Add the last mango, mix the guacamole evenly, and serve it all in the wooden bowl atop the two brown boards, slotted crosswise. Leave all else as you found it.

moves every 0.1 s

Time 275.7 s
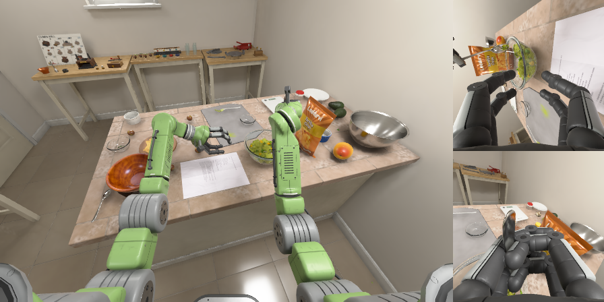C545 R564592408540529587590469469000t520526616i518489578m482485581r482519615e544619293 L495623386583553518448585489042t519529647i518471647m482471647r482529647e446604299 E500545

R506530496i500494500
R498533500501501501500i500496503
R494531502502500502500
R492526505503500502500i500496502m500498505
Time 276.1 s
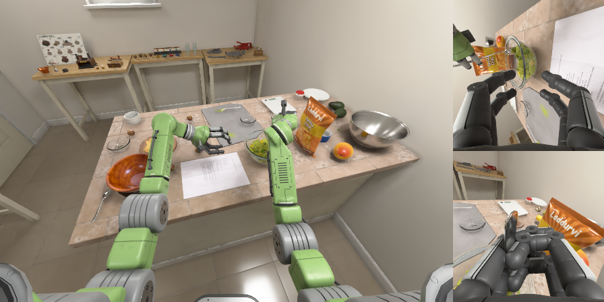C545 R564604409541528587590472466000t521527616i518489578m482485581r482518615e544625288 L495623386583553518448585489042t519529647i518471647m482471647r482529647e446604299 E500545

R488519509503500503500i500495501
R484513514504499504500
R481508519506498505500i500494500
R480502522508499507500
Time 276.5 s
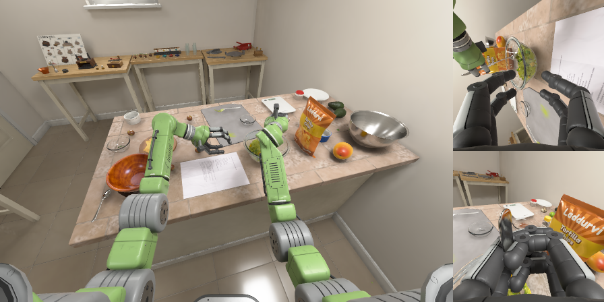C545 R557608416539524589592480465000t520525616i518487578m482488581r482520614e541625290 L495623387583553518448585489042t519529647i518471647m482471647r482529647e446604299 E500545

R481492521507506506500
R484481518504513503500i500497505m500495502
R493466506503515502500m500494500
R502456491501514502500m500493498
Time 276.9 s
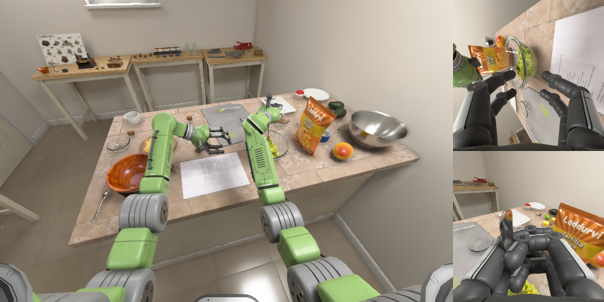C545 R554599420553522582585484450000t520526616i518488578m482486580r482520615e536617299 L495623386583553518448585489042t519529647i518471647m482471647r482529647e446604298 E500545

R511459476498513501500i500497505m500493498
R516469465494513501500i500497504m500494499
R513486460490512500500m500497504
R507499462488511499500
